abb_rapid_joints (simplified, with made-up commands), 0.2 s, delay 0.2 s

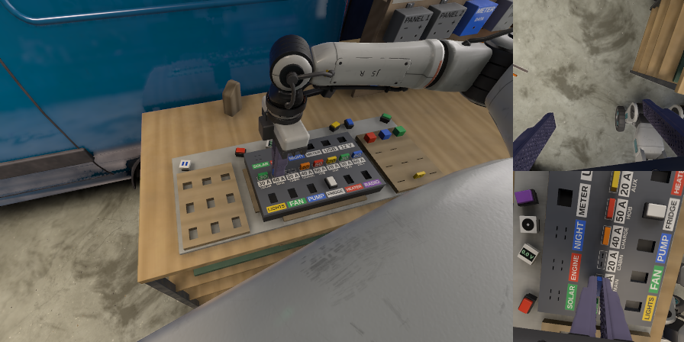R joints 78 55 -84 116 -98 90 -17, 402 -234 68, 0 0 -100, -98 21 0, 6. L joints 123 79 -95 111 -73 114 -133, 349 400 276, 0 0 -100, 20 -98 0, 128. Torso joints 286. Base. Head -28 53. Camera 134 -34 505, 53 -28 -80, -47 -88 0
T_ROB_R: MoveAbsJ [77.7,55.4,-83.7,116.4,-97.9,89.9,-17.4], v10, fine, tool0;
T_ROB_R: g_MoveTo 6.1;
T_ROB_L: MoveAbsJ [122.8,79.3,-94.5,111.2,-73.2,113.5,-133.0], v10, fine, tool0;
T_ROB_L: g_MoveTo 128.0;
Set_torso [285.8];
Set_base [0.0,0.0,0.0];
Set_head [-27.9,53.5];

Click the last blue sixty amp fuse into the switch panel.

T_ROB_R: MoveAbsJ [75.8,55.2,-84.7,115.5,-99.8,88.0,-18.0], v40, fine, tool0;
T_ROB_R: g_MoveTo 0.0;
T_ROB_L: MoveAbsJ [122.7,78.8,-94.6,110.8,-73.2,113.5,-133.0], v10, fine, tool0;
Set_head [-28.0,53.5];
